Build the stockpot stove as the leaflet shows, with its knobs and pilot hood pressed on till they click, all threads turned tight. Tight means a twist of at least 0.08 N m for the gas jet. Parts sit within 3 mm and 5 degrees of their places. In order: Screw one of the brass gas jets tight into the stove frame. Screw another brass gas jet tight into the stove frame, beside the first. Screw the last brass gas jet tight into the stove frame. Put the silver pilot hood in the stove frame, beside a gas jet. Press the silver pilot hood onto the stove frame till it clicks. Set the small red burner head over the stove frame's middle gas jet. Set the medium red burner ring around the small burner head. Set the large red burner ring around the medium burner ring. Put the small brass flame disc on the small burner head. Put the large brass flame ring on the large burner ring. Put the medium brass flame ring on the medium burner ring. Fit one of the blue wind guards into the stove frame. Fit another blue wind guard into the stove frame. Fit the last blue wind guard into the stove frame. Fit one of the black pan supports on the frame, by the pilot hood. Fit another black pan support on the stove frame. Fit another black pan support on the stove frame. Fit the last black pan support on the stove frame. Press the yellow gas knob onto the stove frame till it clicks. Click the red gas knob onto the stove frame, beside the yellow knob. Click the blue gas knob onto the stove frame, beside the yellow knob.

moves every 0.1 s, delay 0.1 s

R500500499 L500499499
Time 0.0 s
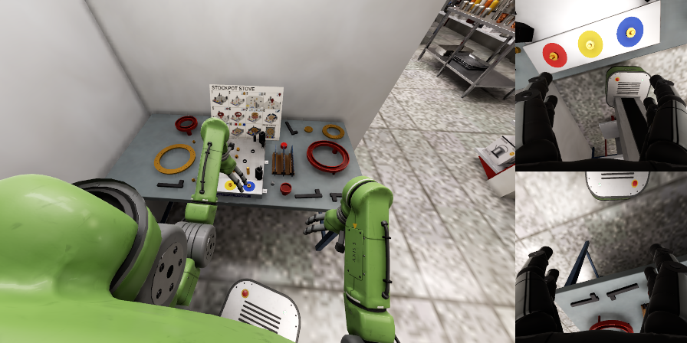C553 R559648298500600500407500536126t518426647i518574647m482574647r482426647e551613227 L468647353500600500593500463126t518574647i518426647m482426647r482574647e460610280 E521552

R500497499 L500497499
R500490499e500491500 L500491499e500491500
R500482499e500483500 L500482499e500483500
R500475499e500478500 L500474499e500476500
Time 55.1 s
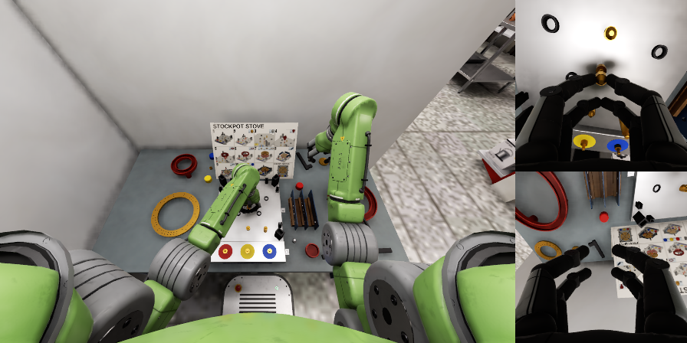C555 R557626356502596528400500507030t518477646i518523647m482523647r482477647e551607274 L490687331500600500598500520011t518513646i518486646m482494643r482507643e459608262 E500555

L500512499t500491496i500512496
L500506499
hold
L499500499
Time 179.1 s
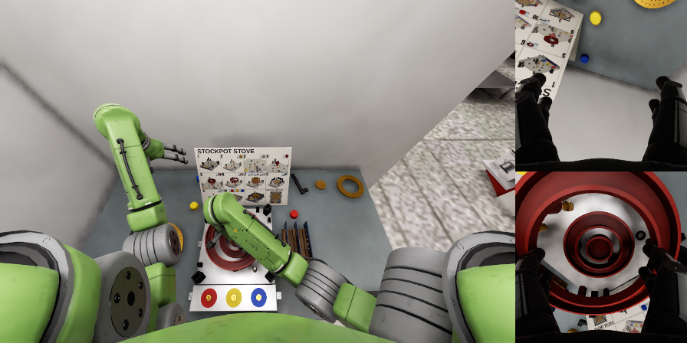C555 R477672297501600500421500561126t518418642i518565649m482565647r482419642e538625252 L412628349491596526406500467126t518581643i518419643m482419643r482581642e441609271 E500555

hold
hold
R500504501500500503500
R499512503500500505500e505505497
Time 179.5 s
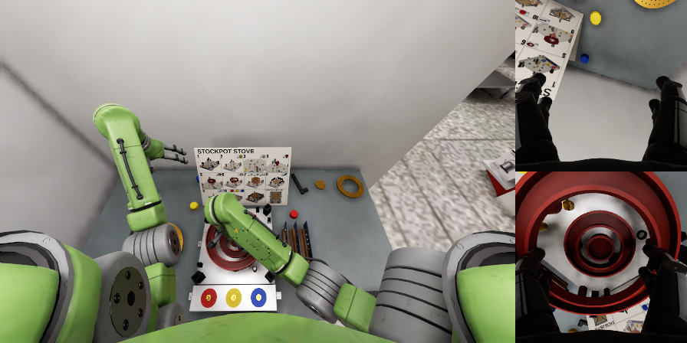C555 R477672297501600500421500561126t518418642i518565649m482565647r482419642e538625252 L412628349491596526406500467126t518581643i518419643m482419643r482581642e441609271 E500555

R500519503
R500521501
R501519499
R501513499
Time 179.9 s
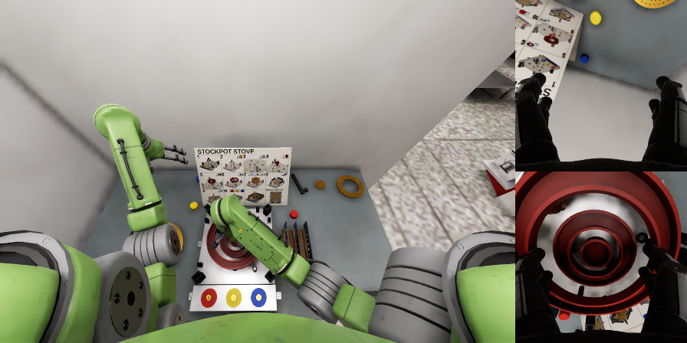C555 R476681298496600500421497561126t518418642i518565649m482565647r482419642e539629251 L412628349491596526406500467126t518581643i518419643m482419643r482581642e441609271 E500555

R501509499
R501507499
R501503498t500489494i500529486m500528488r500490495
Rt500488493m500529487r500489495
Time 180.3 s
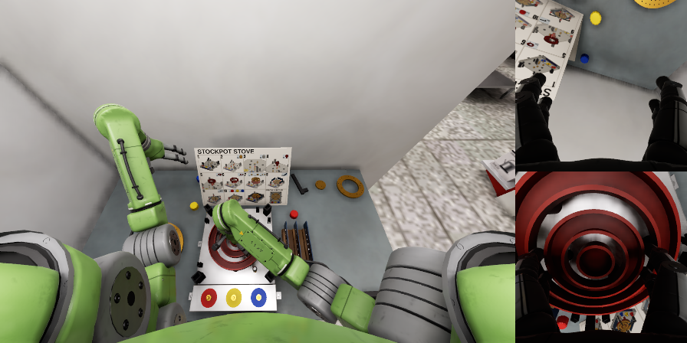C555 R477687298496600500421497561126t518418642i518565649m482565647r482419642e540631251 L412628349491596526406500467126t518581643i518419643m482419643r482581642e441609271 E500555

Rt500487493i500529486r500488494
Rt501484491i500529486m500529486r500483490
R500501500501500501500t501487493i500522490m500522491r500484491
Rt500495497i500507497m500507497r500494497
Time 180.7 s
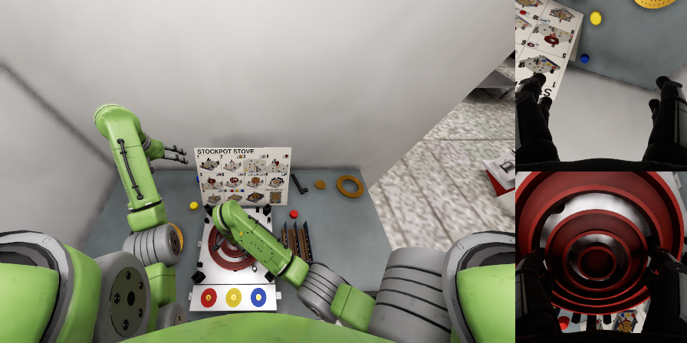C555 R477687298497600500421497561126t518421643i518568648m482567647r482421644e540631251 L412628349491596526406500467126t518581643i518419643m482419643r482581642e440609271 E500555

R500500500t500499500i500501500m500501500r500499500
R500495500t500499500i500502500m500502500r500501500
R500488499r500501501
R500484499r500501500
R501484499i500503499m500503499
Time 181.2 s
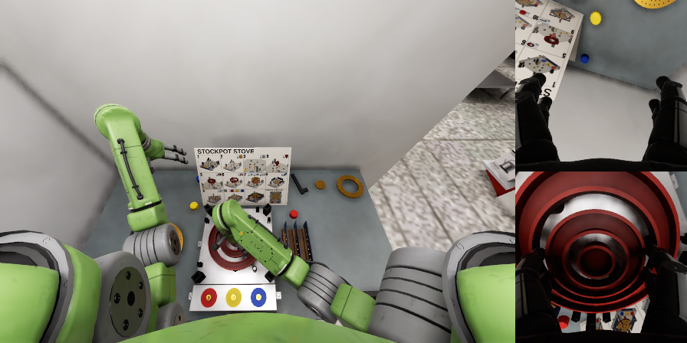C555 R476685298496600501421497561126t518419643i518566648m482566648r482420644e540631251 L412629349491596526406500467126t518581643i518419643m482419643r482581642e441609271 E500555

Rt500502501i500504499m500505499r500502501
R502497498t500505502i500504499m500505499r500504501
Rt500506503m500504500r500505502
Rt500505502
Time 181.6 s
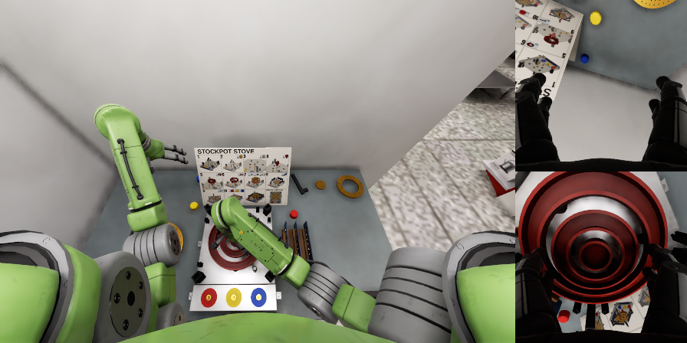C555 R476681298496600501421496561126t518421644i518571647m482571646r482422644e540629251 L412629349491596526406500467126t518581643i518419643m482419643r482581642e441609271 E500555

Rr500502501
Rt500502501i500501500r500502501
R506496503500499500500t500507501i500495500m500494500r500508501
R516490510500498500500t500512501i500489500m500489500r500513501
R529483519500496500500t500512500i500489499m500489499r500512500
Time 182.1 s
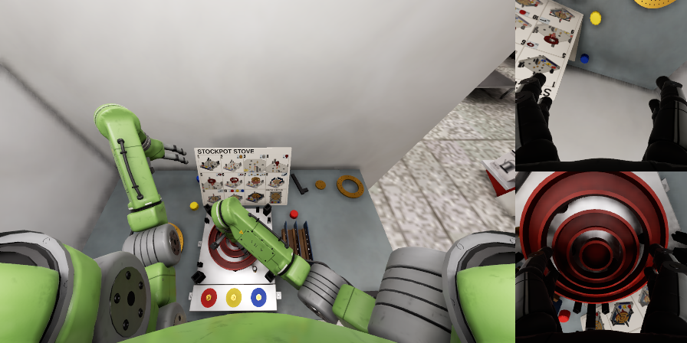C555 R477681299496600501421496561126t518428647i518571647m482572647r482428647e540629251 L412628349491596526406500467126t518581643i518419643m482419643r482581642e441609271 E500555

R542476527500495499500t500509499i500490499m500489499r500511499
R549473532500494499500t500506500i500490500m500489500r500511500
R553474535500493499500t500504500i500488500m500487500r500512500
R554479536501493499500t500505500i500488500m500487500r500512500
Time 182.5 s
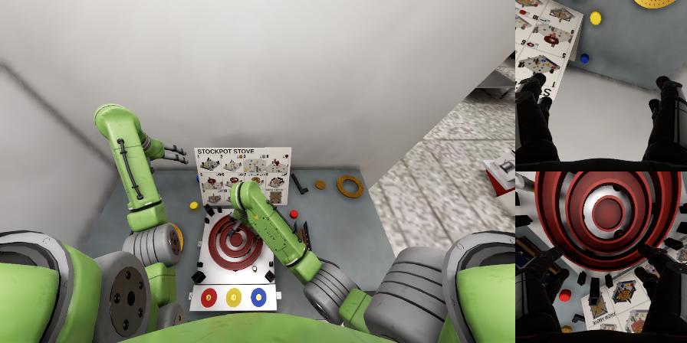C555 R492672309496600501417496555099t518442647i518557647m482557646r482444646e543625251 L412628349491596526406500467126t518581643i518419643m482419643r482581642e441609271 E500555

R555485537501493499500t500507500i500489500m500488500r500512500
R556491538500493498500t500508500i500495500m500495500r500505500
R557495539500493498500t500509500i500495500m500495500r500505500e502486519 Le500501500
R558498539501493498500t500509500i500496500
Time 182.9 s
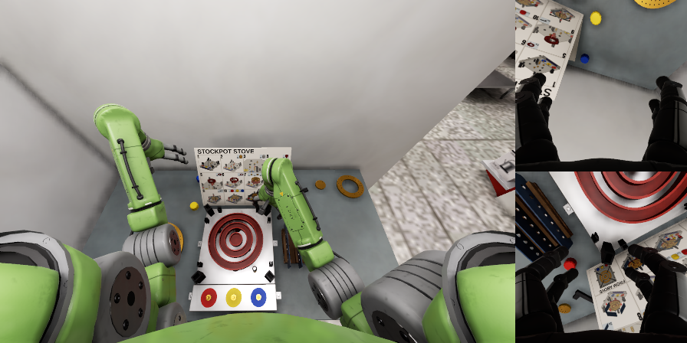C555 R511666323496600500412496547080t518448647i518545647m482544646r482457647e545621255 L412628349491596526406500467126t518581643i518419643m482419643r482581642e441609271 E500555

R558499539501492498500t500502500i500492499m500491499r500509499
R557501538501492498500t500520497i500466492m500466492r500534492
R557501538501492499500t500503500i500501500m500501500r500499500
R557505538501493499500i500509501
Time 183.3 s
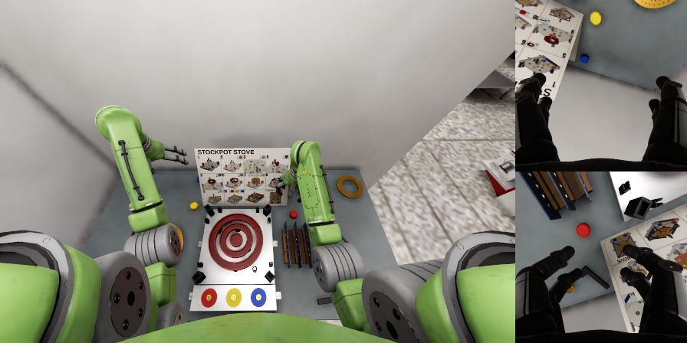C555 R538666341498600500407498537055t518460646i518531645m482530645r482470645e547617265 L412629349491596526406500467126t518581643i518419643m482419643r482581642e441610271 E500555

R556511538501493498500i500517503m500518503
R554520536501493498500
R552528534501493499500
R549533533501494499500
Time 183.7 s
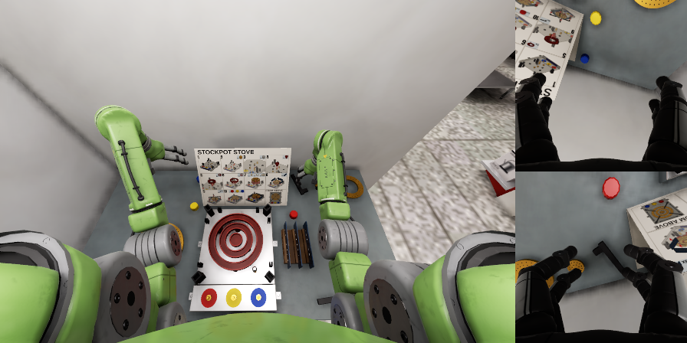C555 R560671356498600500404499527063t518460647i518539647m482539646r482461646e553616280 L412629349491596526406500467126t518581643i518419643m482419643r482581642e440610271 E500555

R546536531501494499500
R540533527501495499500
R531526521501496499500
R520516513502497499500
